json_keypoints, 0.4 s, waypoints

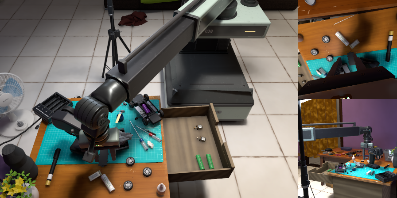R 757 -495 470, -8 -1 -100, 11 -99 0, 44. Camera 1148 -354 1176, -68 0 -74, 0 100 0
{"arm": {"points": [767.2, -493.5, 589.6, 754.0, -463.1, 470.0, 760.8, -526.4, 470.1]}}

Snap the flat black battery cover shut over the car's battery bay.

{"arm": {"points": [764.9, -512.4, 589.1, 754.5, -481.1, 469.4, 758.1, -544.6, 469.4]}}
